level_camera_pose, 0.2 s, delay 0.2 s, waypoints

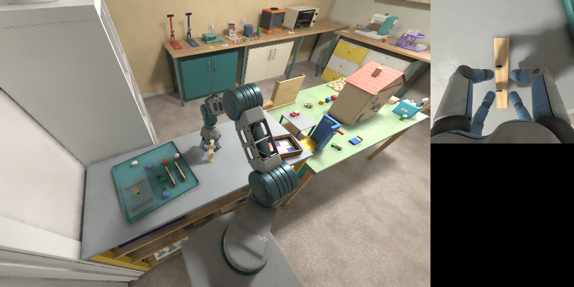R -26 726 619, 0 100 0, -67 0 74, 52, tips 0 -36 157, 35 0 157, 0 35 157, -35 0 158. Base. Head -25 49. Camera 1564, 0 75 66, 100 0 0
R494681405500600500433500574052t500500500i500500500m500500500r500500500 B500500500 E500500

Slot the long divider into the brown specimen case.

R493682405500600500433500574053m500501500 E502500
